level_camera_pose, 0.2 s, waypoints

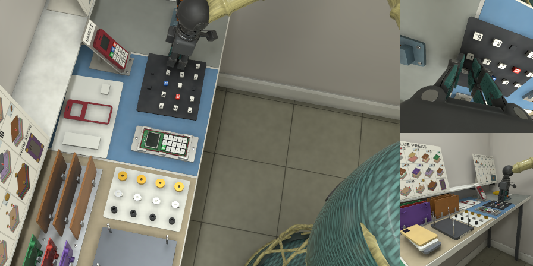R 9 1411 873, -17 98 3, -15 1 -99, 20. Base. Camera 2245, 5 91 41, 100 -5 0
R502853468483598503485501401020 B500500500

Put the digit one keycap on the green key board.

R502853468483598503485501401007
